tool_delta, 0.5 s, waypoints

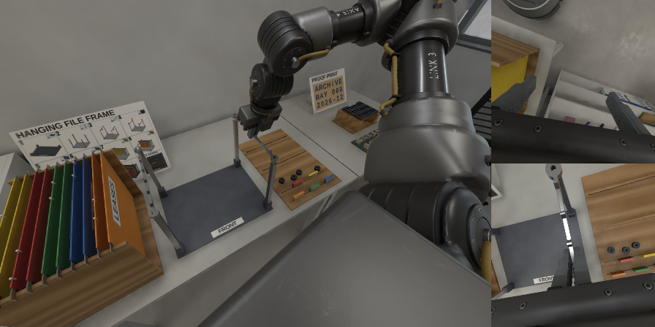R 22 374 478, -17 94 30, 87 0 49, 5. L -569 339 -70, 0 100 0, -79 0 -62, 110. Base. Head -38 47. Camera 642, 0 73 68, 100 0 0

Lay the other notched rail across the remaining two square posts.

R495500512500500500495 L500500500
